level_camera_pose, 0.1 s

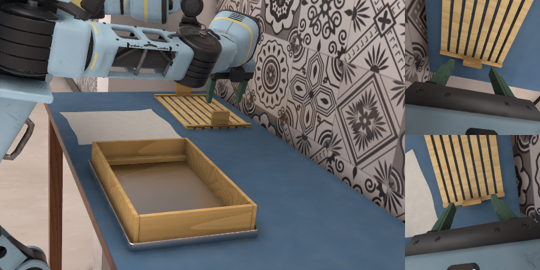R 91 366 1420, -11 94 31, 93 -1 36, 76. L -17 365 1697, 1 100 0, -93 1 -36, 76. Base. Camera 453, 3 32 95, 100 -9 0
R523592605489594531593499536076 L496591674501600500407501464076 B500500500

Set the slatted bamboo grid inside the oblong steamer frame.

R522597606490595531594499535076 L495597675501600500407500463076
